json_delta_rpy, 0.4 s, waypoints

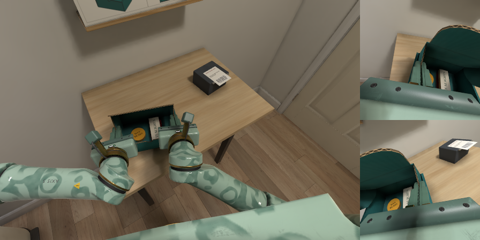R 451 -53 121, 92 -1 -39, -3 -100 -6, 2. L 439 132 119, 92 9 -39, 12 -99 5, 2. Base. Head -10 55. Camera 119 -13 596, 56 -10 -82, -18 -98 0

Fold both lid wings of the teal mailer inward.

{"right": {"position": {"x": 0.2, "y": 0.2, "z": -0.8}, "grip": 0.47}, "left": {"position": {"x": -0.2, "y": 0.0, "z": 0.0}, "rotation": {"roll": -0.1, "pitch": 0.0, "yaw": -0.1}, "grip": 0.00}, "head": {"pan": -0.1, "tilt": 0.0}}
